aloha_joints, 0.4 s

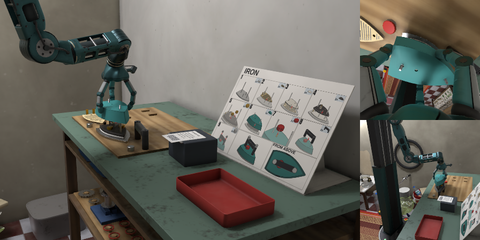R joints -24 9 89 38 -85 110, 394 218 112, 0 1 -100, 10 -99 -1, 106, tips 0 -69 152, 39 23 152, -61 35 153. Torso joints 832. Base. Camera 238 -1181 440, 26 93 -26, 96 -27 1
[-0.428, 0.158, 1.561, 0.664, -1.476, 1.912, 0.72, 0.000, -0.069, 0.152, 0.039, 0.023, 0.152, -0.061, 0.035, 0.153, 0.832, 0.000, 0.000, 0.000]

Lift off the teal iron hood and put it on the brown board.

[-0.429, 0.180, 1.752, 0.661, -1.647, 2.047, 0.62, 0.000, -0.053, 0.153, 0.021, 0.016, 0.148, -0.040, 0.025, 0.154, 0.832, 0.000, 0.000, 0.000]
